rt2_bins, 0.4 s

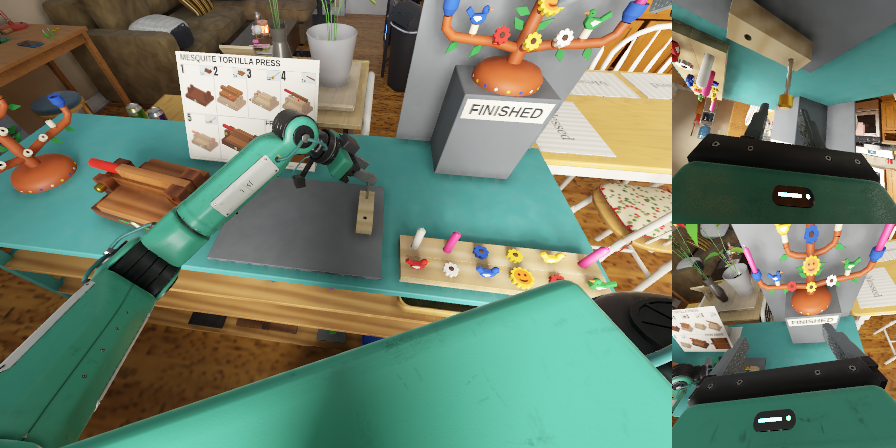R 412 -465 476, 83 -21 -51, -28 -96 -5, 110. L 559 -236 138, -1 -75 -66, 100 -2 0, 44. Base. Camera 125 -25 559, 58 -18 -80, -29 -96 0

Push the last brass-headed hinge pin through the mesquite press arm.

0 128 128 128 128 128 128 0 128 121 120 128 128 128 152 128 128 128
